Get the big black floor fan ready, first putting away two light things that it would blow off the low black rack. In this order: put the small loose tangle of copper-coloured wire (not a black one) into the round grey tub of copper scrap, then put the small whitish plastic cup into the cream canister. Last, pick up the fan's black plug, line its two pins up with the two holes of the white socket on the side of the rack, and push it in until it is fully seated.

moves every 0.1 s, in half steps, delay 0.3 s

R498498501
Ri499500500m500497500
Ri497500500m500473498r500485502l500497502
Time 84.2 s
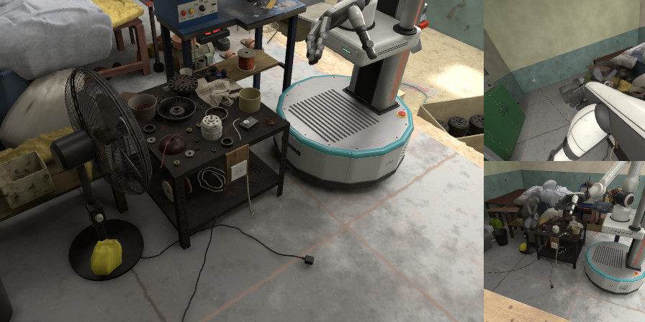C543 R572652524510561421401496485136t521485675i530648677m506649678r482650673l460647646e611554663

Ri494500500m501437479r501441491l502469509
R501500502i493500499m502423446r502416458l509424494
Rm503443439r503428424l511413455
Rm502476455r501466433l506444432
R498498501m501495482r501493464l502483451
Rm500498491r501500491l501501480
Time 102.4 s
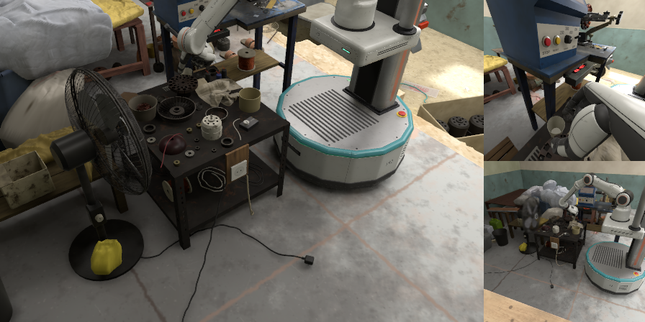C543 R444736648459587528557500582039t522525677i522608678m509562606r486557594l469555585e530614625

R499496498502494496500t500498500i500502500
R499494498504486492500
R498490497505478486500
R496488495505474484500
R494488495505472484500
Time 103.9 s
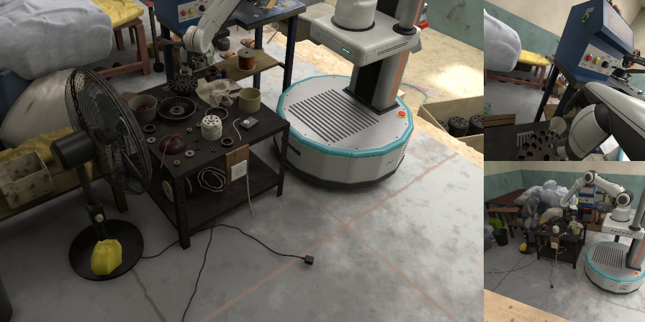C543 R442733645478595522499478597042t522523677i522610678m509562606r486557594l469555585e532609624

R496496505507472483500
R496498505507472483500
R496498505507472483500
R498498504507472483500
R498498504507472483500
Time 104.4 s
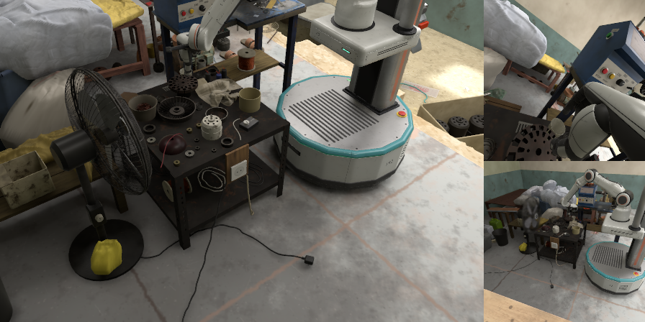C543 R441733645489596524468474591042t522523677i522610678m509562606r486557594l469555585e533606625

R498500504505472484500
R498500504505470484500
R497500502508470484500
R497500502508470484500
R498502504507472483500
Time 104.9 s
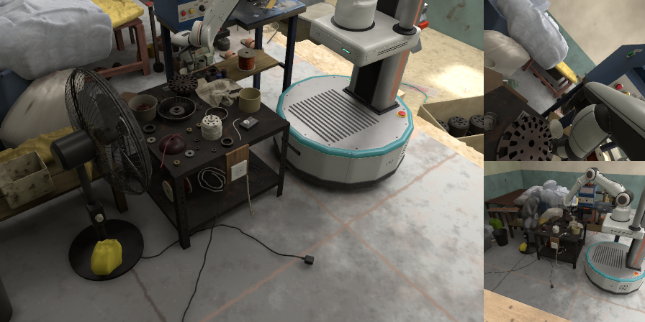C543 R441733647499596529440476577042t522523677i522610678m509562606r486557594l469555585e533604627

R499502506507472483500
R500504503507470483500
R500504503507470483500
R500504503505472484500
R498504504507472485500
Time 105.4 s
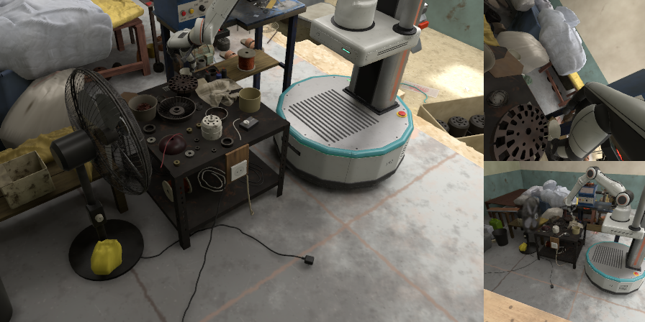C543 R440734648506593537418483555042t522523677i522610678m509562606r486557594l469555585e534602630

R499504506507470485500
R501506504507472485500
R502504503505478486500
R501504502503482490500
hold
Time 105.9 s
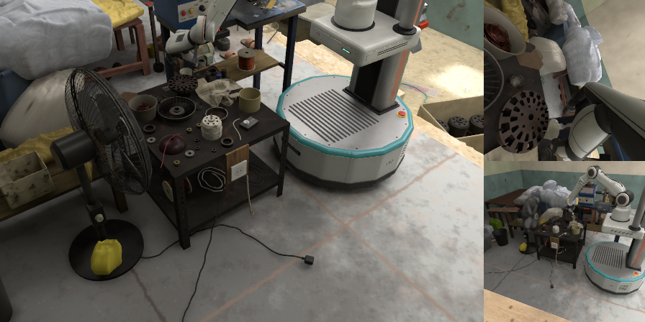C543 R440736649509588546404495529042t522523677i522610678m509562606r486557594l469555585e534600632

R501498502500498500500
hold
hold
R502508503
R503518508i500499500
R504526512
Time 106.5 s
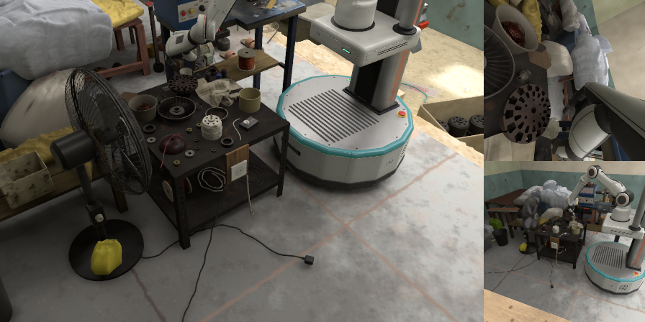C543 R440736650509587549402500518042t522523677i522610678m509562606r486557594l469555585e534600633

R502528513t500505500i500497500
R504526512t500506500i500495500
R504520509t500506500i500495500
R501510504t500505500i500495500
Rt499505500i499494500
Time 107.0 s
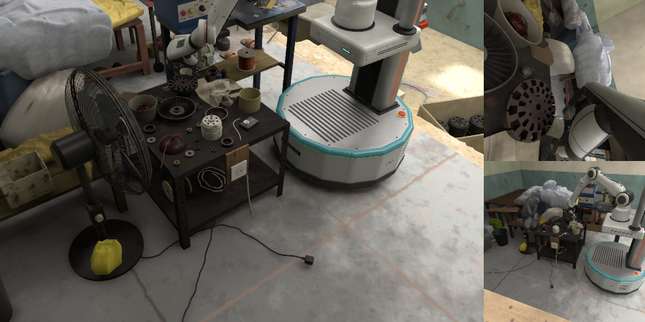C543 R441743652509587549402500519039t522525677i522608678m509562606r486557594l469555585e532603634

Rt499505500
Rt500505500i500494500
Rt500502499i500496499m500500499
Rt501505499i501494499m500500496r500500496l501501497
Rm500499495l501501496
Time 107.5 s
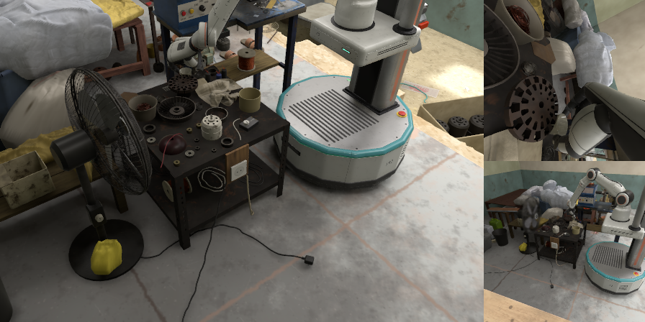C543 R441745653509587549402500519029t521532677i521602679m509562605r486557594l469555585e531605635

Rt501507499i501494499m500500495r500500496
Ri500494499m500500495r500500496l501501496
Rm500500496r500500496
Rm500500496r500501496l500501497
hold
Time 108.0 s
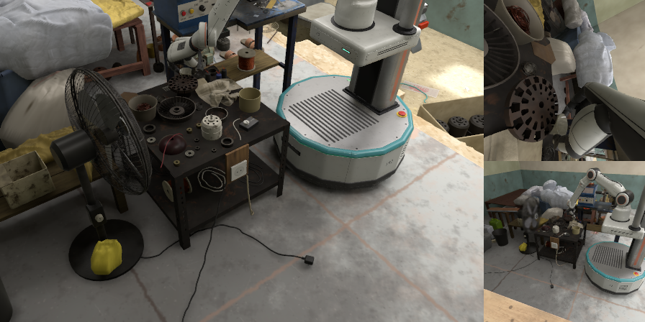C543 R441745653509587549402500518027t521532677i522600678m509561600r486557590l470556581e531605634

Rm500501498r499502498l500501498
hold
R503496500
R503486500
R501474502
R500454503
R502440503
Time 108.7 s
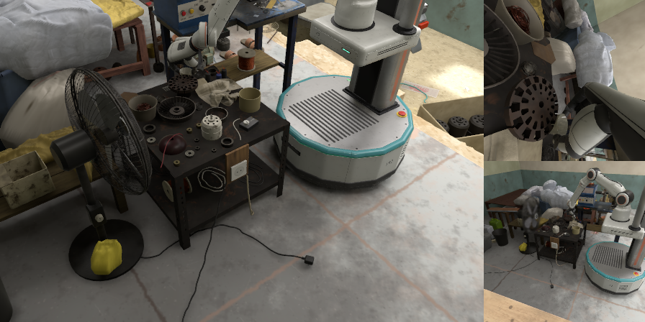C543 R441745653509587549402500518027t521533677i521600678m509562595r486559584l469558576e531605635

R504430505
R505430504
R518436494
R534446483
R557468463
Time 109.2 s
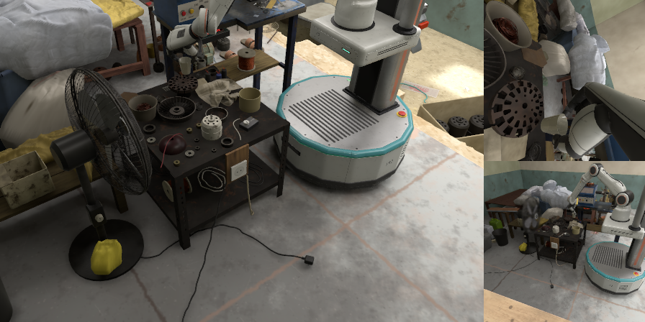C543 R441731654508587549402499518027t521533677i521600678m509562595r486559584l469558576e536596636

R575488451
R585500444
R587502442
R587502442
R588502444
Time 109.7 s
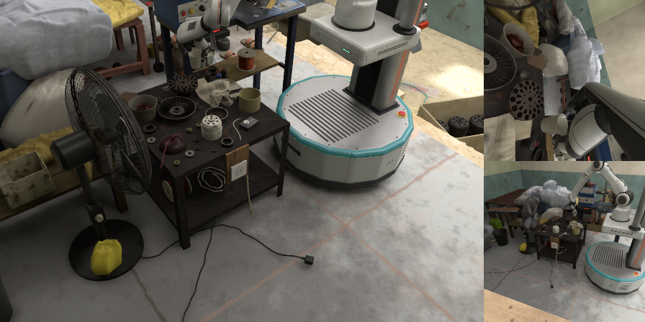C543 R455721646508587549402499518027t521533677i521600678m509562595r486559584l469558576e545584633

R591504442
R588504441
R588504441
R587502442
R588502444
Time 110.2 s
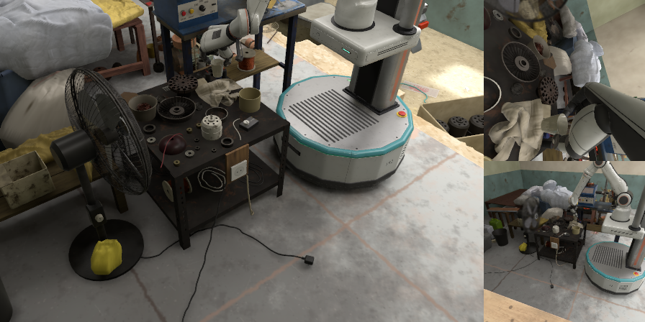C543 R481722628508587549402498518027t521533677i521600678m509562595r486559584l469558576e558576623

R583502445
R570508454
R556514465
R532518479
R514520492
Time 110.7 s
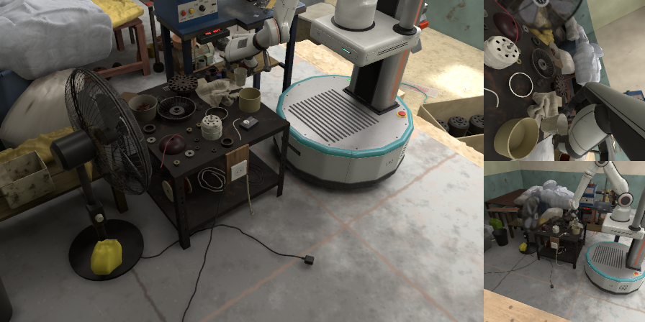C543 R501722615508587549402498518027t521533677i521600678m509562595r486559584l469558576e567574616

R504514499
hold
hold
hold
R500508500
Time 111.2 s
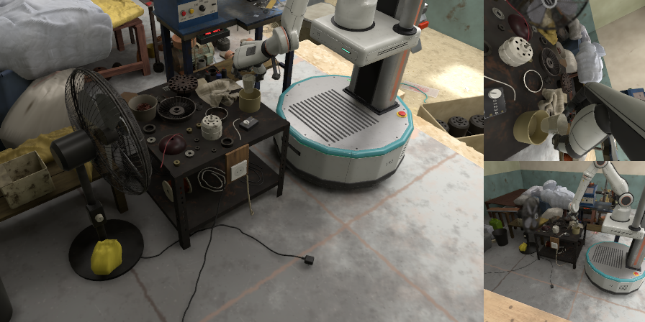C543 R508726611509586550402499518027t521533677i521600678m509562595r486559584l469558576e568576611

R500518500
R502530499t499506499m500500499r500500499
R503538498
R504544499
R504542499
R502530499
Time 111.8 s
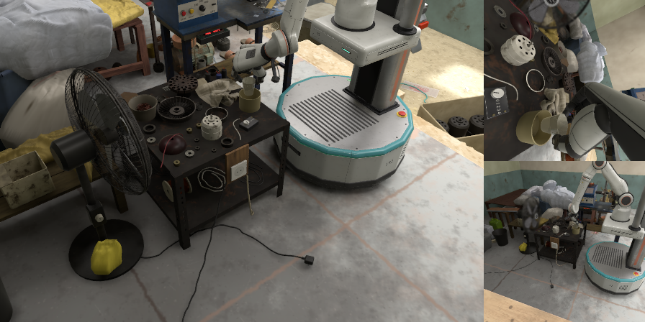C543 R508730611509586549402500519027t521533677i521600678m509562594r486559584l469558576e566578609

R503522500
R503510500
hold
R501500502t502505499
hold
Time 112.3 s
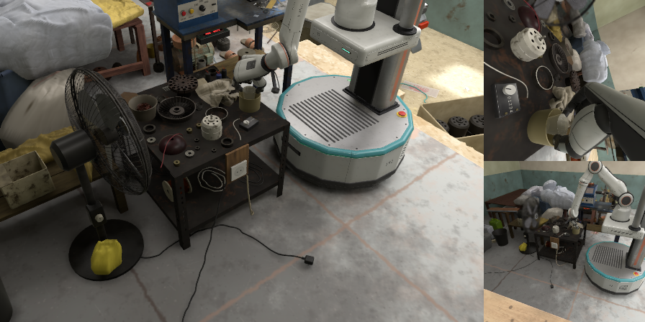C543 R508740610509586550402500519027t520533677i521600678m509562594r486559584l469558576e562585604

Rt502504499i501496499
Rt500501500i500499500
R500496503t500499500i500501500
Ri500502500
R501496502t500498500i500502500
R501494502t500497500i500503500
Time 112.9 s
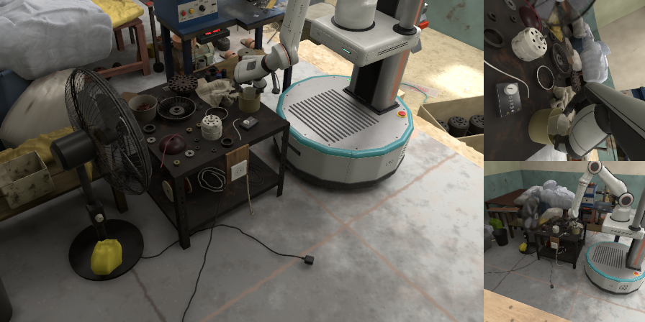C543 R508740610509586549402500518027t520533676i521600678m509562594r486559584l469558576e562586604

R500492500t500494500i500506500m500500502r500500502l500499501
R500488500t501493500i500507500m500499506r500498504l501498504
R501480502i500504500m500500508r500497505l501498506
R501468502t501498500m500500508r500498505l501499506
R501462502t501500500m500500506r500500503l501499503
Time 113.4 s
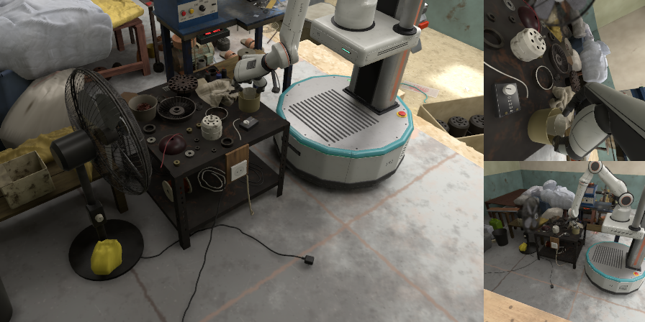C543 R508739610509587549402500519033t519529676i521604678m509562594r486559584l469558576e563585604

R500466500r500500503l500500503
R501476502r500500503
R501488502r500501502
Rr500501502
hold
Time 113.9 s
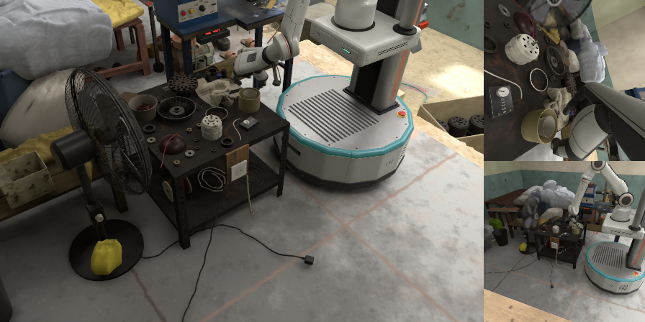C543 R508732610509587549402499518039t521524676i521608678m509562605r486556591l470555583e566579608

hold
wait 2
R504494492497496500500t500501500
R510492480496492501500t500505500i500496500m500500499r500500498l501500499
R519498462491486501500t500503500i500498500m500500501r499500500l501500500
R527510446487480499500i500498500r499500500
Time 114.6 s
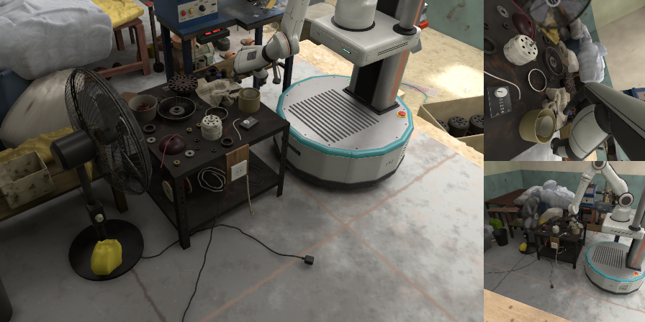C543 R509730610509587549402500518039t521525676i521608678m509561605r486557594l469556585e567578608

R537524431483474497500t501505500i501495500m500500498r500501498l500500498
R544534421480470497500t500501500i500498500m500501500r501500500l500499500
R546540417479468495500t500505500i500495500m500500498r500500498l500500498
R547542414478468494500t500498500i500501500m500500502r500500502l501500502
R548542413478468494500i500501500
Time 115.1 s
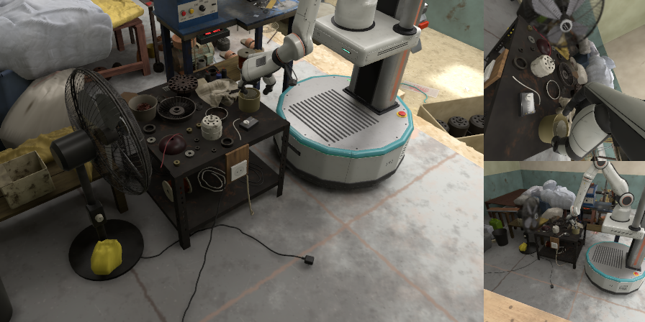C543 R515734595501591541400501500032t522530676i522604678m509561604r486557592l470556583e572577606

R550540412477468492500
R548538413479470491500
R546536413480470490500
R543542412480468490500
R540546415480468490500
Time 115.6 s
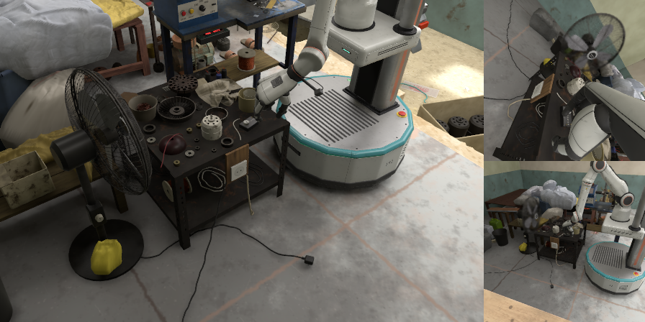C543 R529747568497597523406504467033t522529676i522604678m509561606r486557594l470556585e577582596

R540550415481470487500
R540550415482470486500
R540550415483470487500
R540552415482470488500
R540550415482470488500
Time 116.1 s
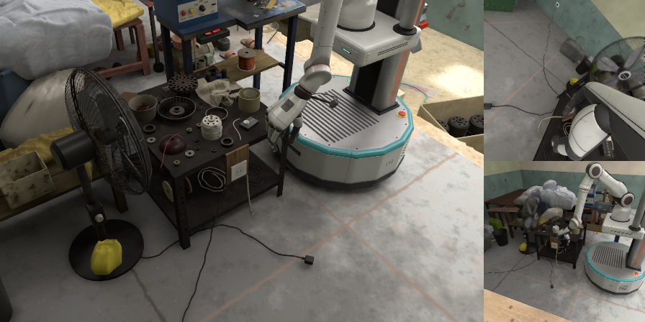C543 R540758547501600510418507443033t522528676i522604678m509561606r486557594l470556585e576591589

R538550413483468487500
R538548413483468487500
R538550413483470487500
R538548413483470487500
R540546415485472486500
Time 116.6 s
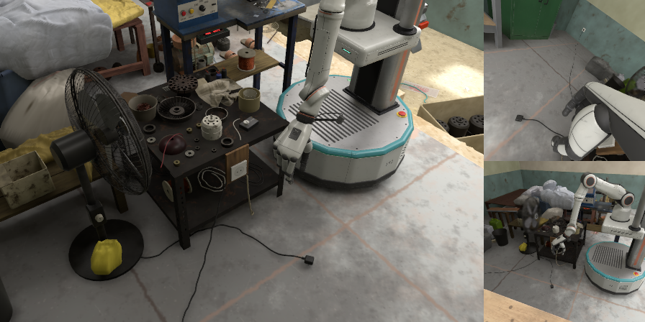C543 R551773523511599500439506421033t522528676i522604678m509561606r486557594l470556585e574606580

R537542424487474489500
R529534437489478491500
R520522453491484494500
R513514471492492496500
R507504485493496497500
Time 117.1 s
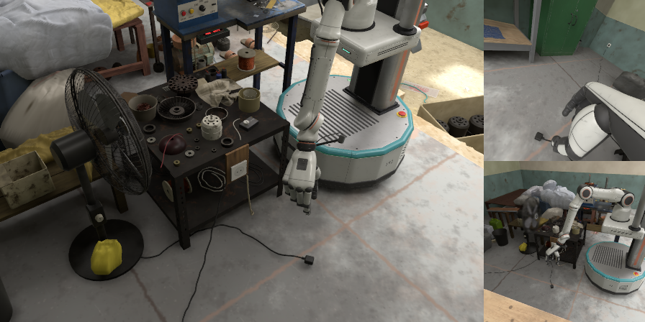C543 R563786500522598495463503407033t522528676i522604678m509561606r486557594l470556585e573626573

hold
hold
hold
hold
hold
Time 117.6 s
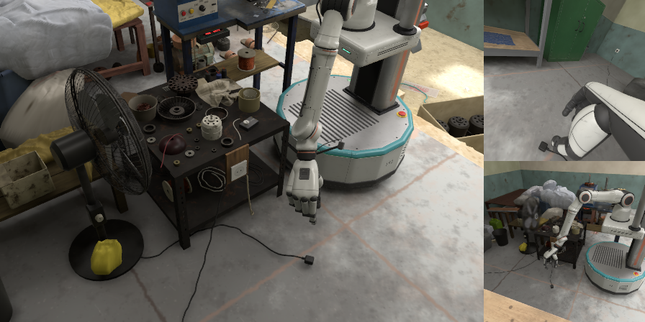C543 R565789495525597492469500405033t522528676i522604678m509562606r486557594l470556585e573634572

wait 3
R498502501
R498508501e502512499
R501518502e502522499
R501530502e504530499
R500540500e503540500
R500548500e502550499
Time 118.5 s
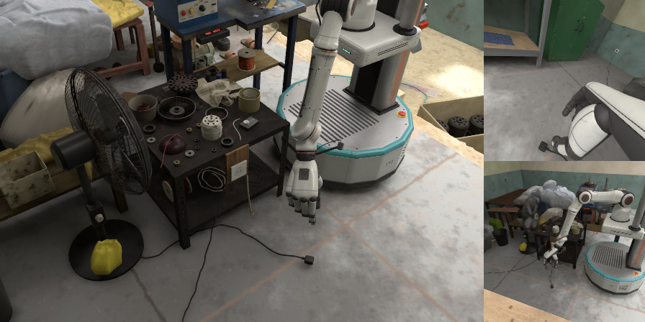C543 R565790495525597492469500405033t522528676i522604678m509562606r486557594l470556585e573635572

R500548500e502550499
R500542500e502546499
R500540500e502544499
R500536500e502540499
R498534501e502538499
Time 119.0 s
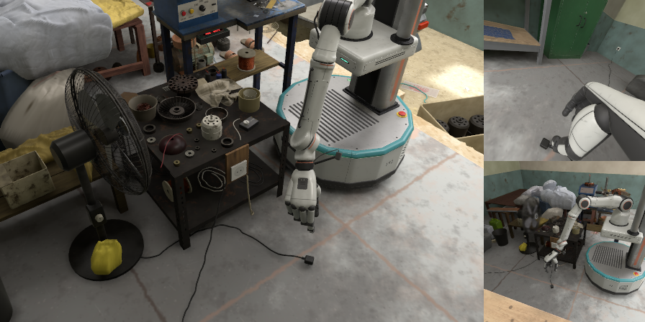C543 R565802495525597492469500405033t522528676i522604678m509562606r486557594l470556585e573647572

R500532503e502536499
R501532502e500536500
R500536500e500540500
R500540500e502544499
R500538500e502542499
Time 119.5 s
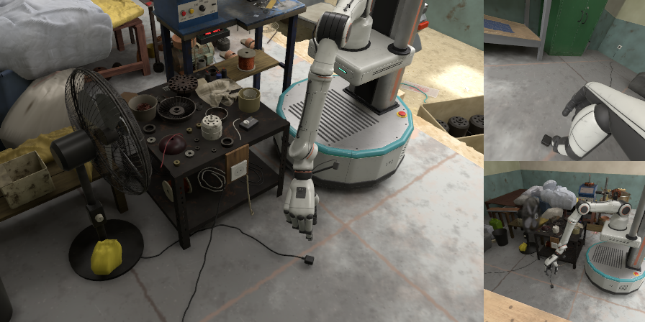C543 R565814495525597492469500405033t522528676i522604678m509562606r486557594l470556585e573659572

R500538500e502542499
R500536500e500540500
R501538502e503538500
R501542502e502544499
R500534500e502538499
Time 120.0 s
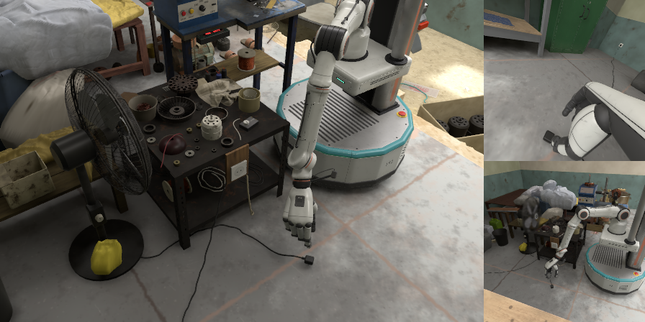C543 R565824495525597492469500405033t522528676i522604678m509562606r486557594l470556585e573669572

R500532500e500536500
R498532501e503534500
R500526500e501528502
R500512500
hold
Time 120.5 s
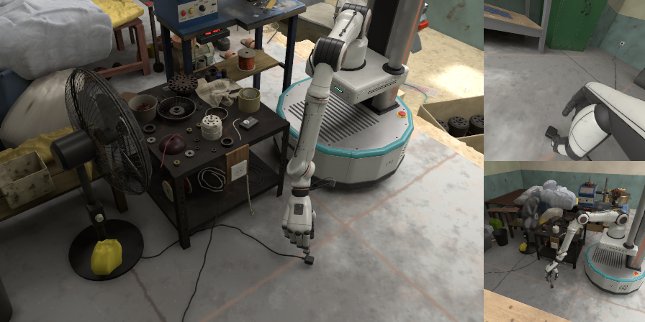C543 R565834495525597492469500405033t522528676i522604678m509562606r486557594l470556585e573679572

hold
hold
R500500500
hold
R500502500
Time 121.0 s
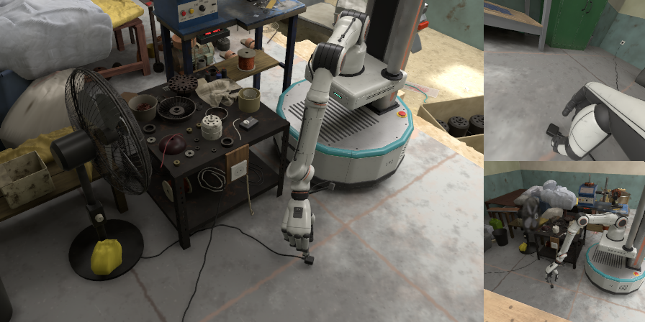C543 R565838495525597492469500405033t522528676i522604678m509562606r486557594l470556585e573683572

R502510499t500504500i500496500m500500499r500500499l500500499
R502520496500502500500t500502500i500498500m499500500r500499500
R503532493t500503500i500496500m500500499r500500499
R503540490499504498500t500499500i500499500m500500501r500500501
R504540492t500501500i500498500m500501500r500501500
R503534493t499499500i499500500r500500501l500500501
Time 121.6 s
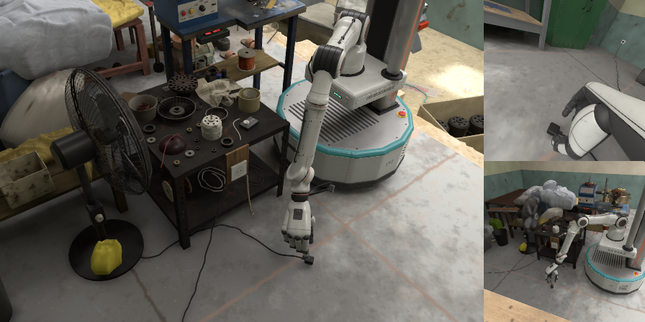C543 R566841494525597492469500405030t522531676i522602678m509561605r486557594l470556584e573686572

R502530496t500501500i500498500r500500499
R503528498500502500500t499500500i500499500r500499500
R503522498t500504500i500495500m500500501
R502514499t500504500i500495500
R502506499498500501500t500504500i499495500
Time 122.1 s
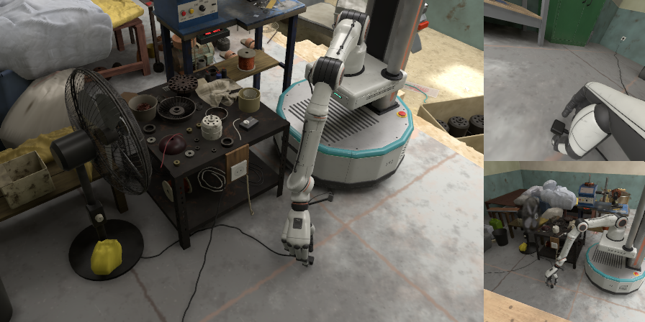C543 R567851492526596492467501406029t521531676i522601678m509562605r486557594l470556585e574697571

Rt500504500i500494500r500501500
R500498500i500494500
Rt500504500i500494500
Rt500504500i500494500
Rt500504500i500494500
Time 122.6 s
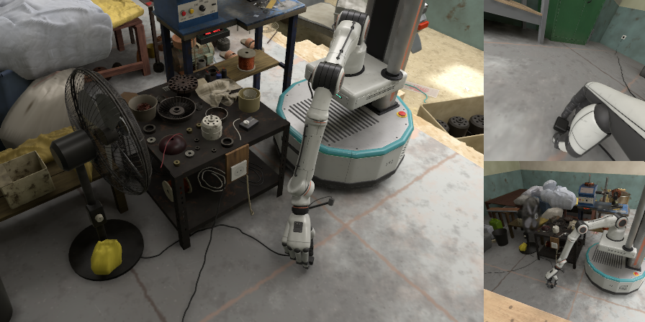C543 R567855492526596492467501406022t521536676i522595678m509562605r486557594l470556585e575701571

Rt499500500i501493500
Rt500503499i500496498m500500499r500500499l501500499
Rt500507498i501493497m500500496r500500497l501500497
Rt501512497i501492496m500499495r500500496l501500496
Rm500500495r500500496
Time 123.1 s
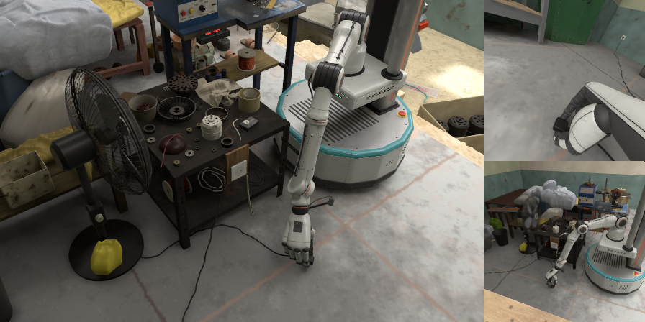C543 R567855492526596491467501406015t521539677i522588679m509562606r486557594l470556585e575701571

Ri501491498m500500495r500500496l501501496
Rm500500496r500500496
Ri501490498m500500496r500500496l501501497
R500488500t502521495i504479493m500500496r499501496l500501497
R497476500t503535488i506466486m500500496r499501496l500501497
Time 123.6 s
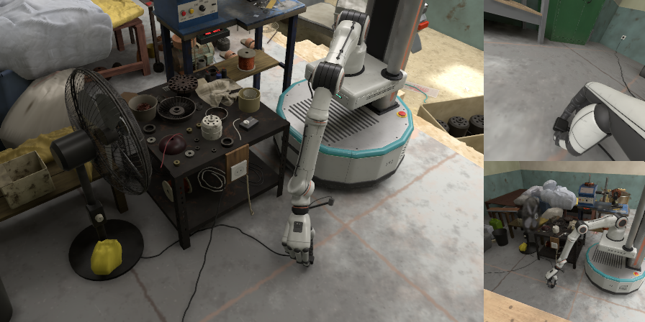C543 R567855492526596492467501406014t521540676i522587678m509562600r486557589l470556581e575701571

R493456500t504540486i507462483m500500496l500501497
R492440503500500503500t504540485i506461482m500500496r500501497l500501497
R482428506500504510500m500501496
R471430514501506519500t505539485r500502498l500501498
R463442517503508525500m500501498
